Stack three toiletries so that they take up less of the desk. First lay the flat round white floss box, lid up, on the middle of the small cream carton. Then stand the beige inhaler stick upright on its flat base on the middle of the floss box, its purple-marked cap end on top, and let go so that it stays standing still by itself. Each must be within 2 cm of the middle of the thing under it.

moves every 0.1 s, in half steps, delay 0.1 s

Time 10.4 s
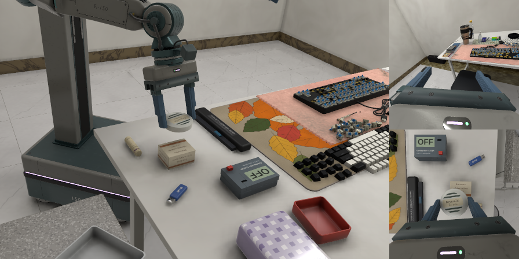C531 R500603424520594473420500440066e406543477 L594566624584529455447529420110e461567671

R500532460
R499530479
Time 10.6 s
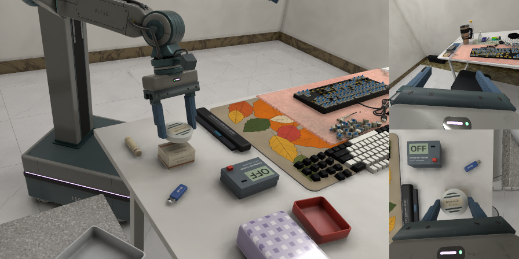C531 R500606419520594472419500442066e409542476 L594566624584529455447529420110e461567671

R499520493
R499510497
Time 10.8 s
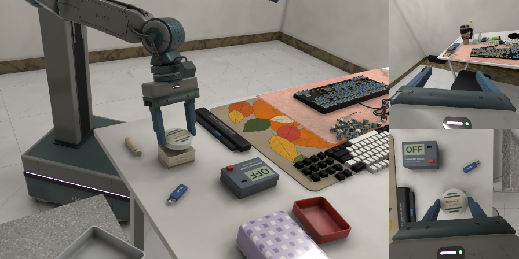C531 R500608417520594472418500442066e411543476 L594566624584529455447529420110e461567671

hold
hold
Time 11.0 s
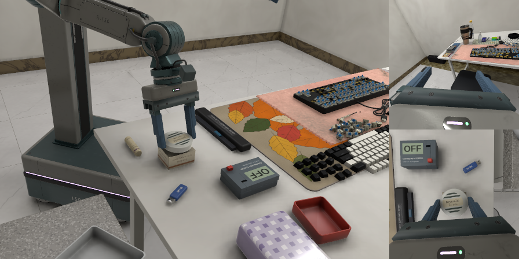C531 R500609417520594472418500442066e412543477 L594566624584529455447529420110e461567671

hold
R499500502
R498502504
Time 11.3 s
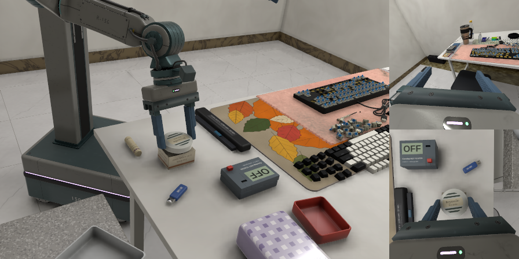C531 R500610417520594472418500442066e412543477 L594566624584529455447529420110e461567671

R500504504
R500504504500500500522
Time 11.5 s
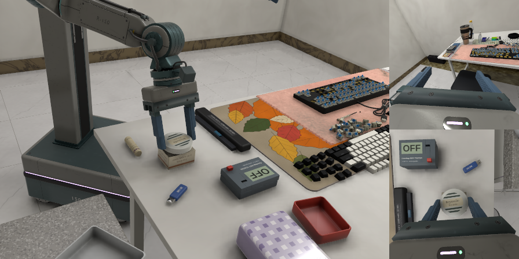C531 R500610417520594472418500442066e412543477 L594566624584529455447529420110e461567671

hold
hold
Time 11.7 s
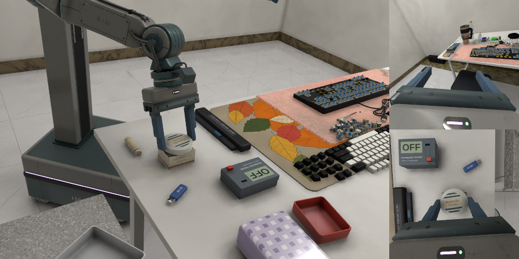C531 R501611417520594472418500442066e412543477 L594566624584529455447529420110e461567671

hold
hold
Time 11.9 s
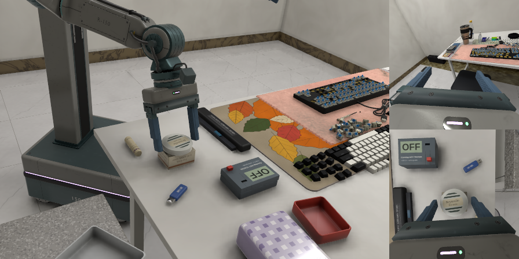C531 R501611417520594472418500442088e412544477 L594566624584529455447529420110e461567671

hold
R499492502500500500460
R496472503502500501460
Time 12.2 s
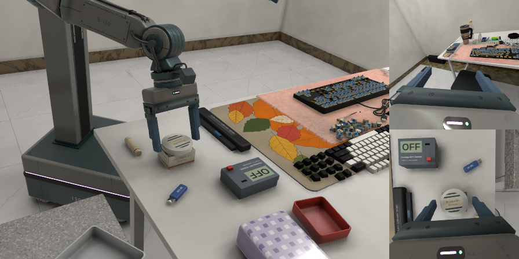C531 R501611417520594472418500442088e412544477 L594566624584529455447529420110e461567671

R492450503505500503460
R476436508513502509460
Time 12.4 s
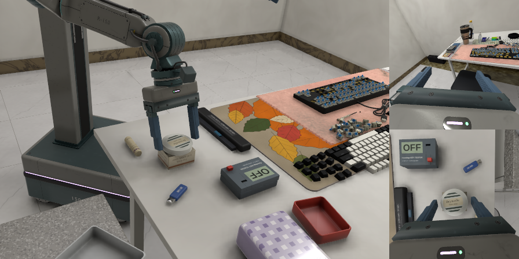C531 R501609417520594472418500442072e412543477 L594566624584529455447529420110e461567671

R461434511524504514500
R444448517532506521500
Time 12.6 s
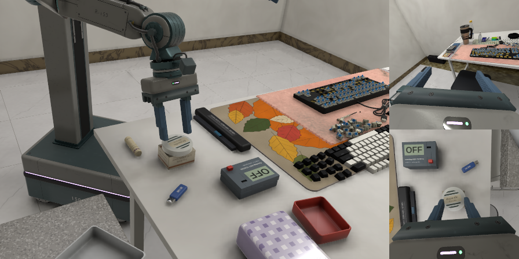C531 R499604418517595476418500443048e411541475 L594566624584529455447529420110e461567671

R432464519537506523500
R427480521538506526500
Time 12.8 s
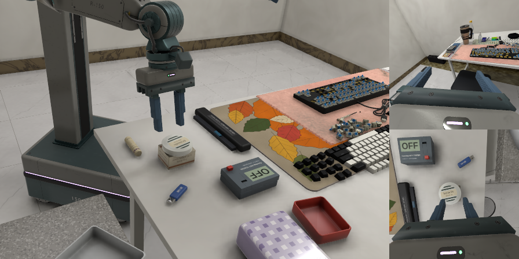C531 R494600419511598484417501444043e409538471 L594566624584529455447529420110e461567671

R427492521538506526500
R431502521537506523500
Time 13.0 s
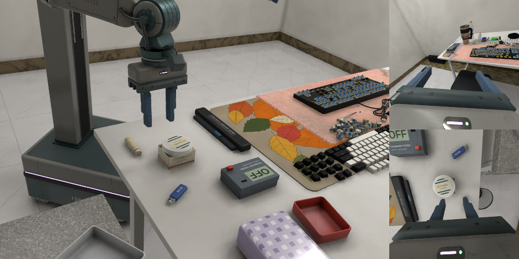C531 R489599420504600495416501446043e408535469 L594566624584529455447529420110e461567671

R436512519534504522500
R444522517529504519500
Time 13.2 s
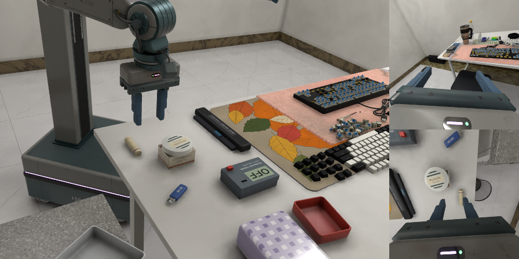C531 R483600422498600505415501447043e408534468 L594566624584529455447529420110e461567671

R454528515521502515500
R470524511514502512500
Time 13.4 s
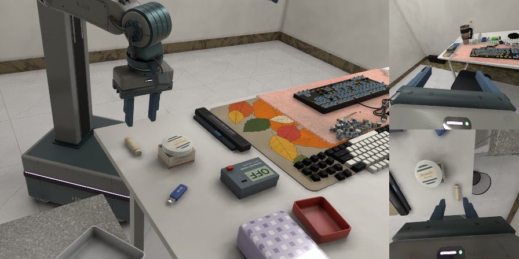C531 R479602423493599513415501448043e409533467 L594566624584529455447529420110e461567671

R481514506
hold
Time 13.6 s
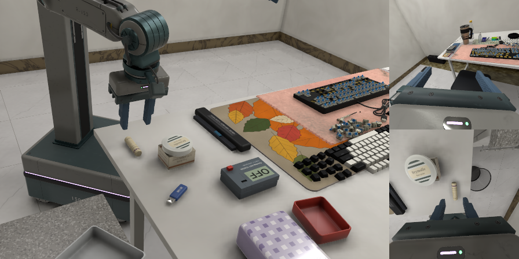C531 R476604424490598517414500448043e410534468 L594566624584529455447529420110e461567671

hold
hold
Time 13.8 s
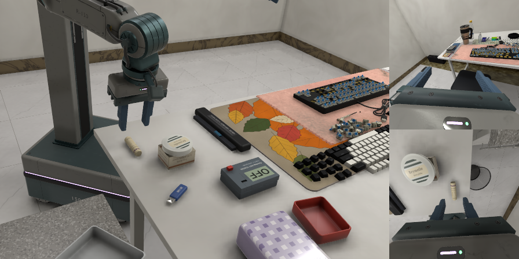C531 R476605424489598518414500448043e411534468 L594566624584529455447529420110e461567671

R498516504
R498534504
R497552505
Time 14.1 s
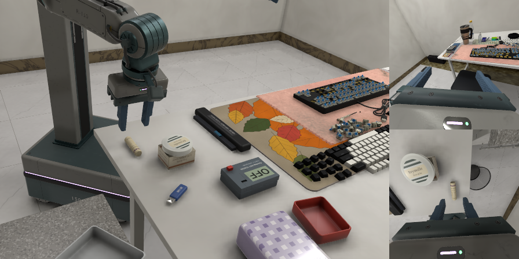C531 R476605424489598518414500448043e411534468 L594566624584529455447529420110e461567671

R498558508
R495554509498502499500
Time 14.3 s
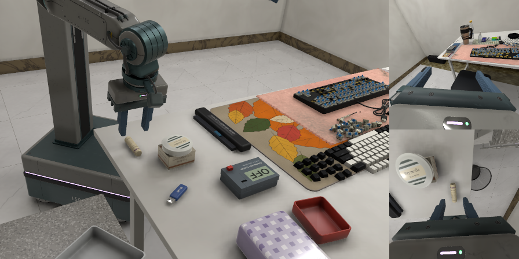C531 R476609424489598518414500448043e413536469 L594566624584529455447529420110e461567671

R495548509
R494536508
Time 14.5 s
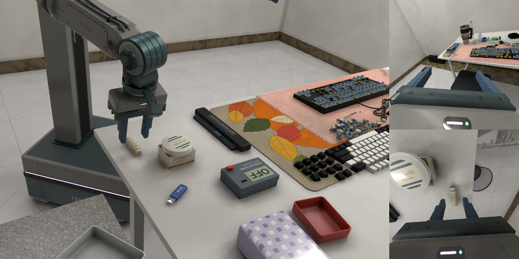C531 R476614425489598518414500449043e414537471 L594566624584529455447529420110e461567671

R495528506
hold
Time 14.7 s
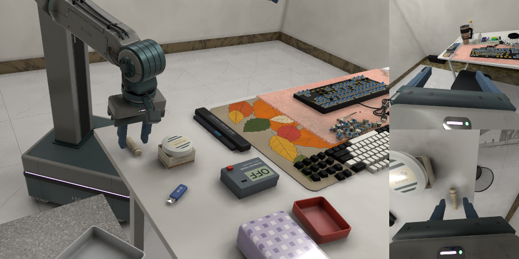C531 R475618425489598518414500449043e415539472 L594566624584529455447529420110e461567671

R498506504
hold
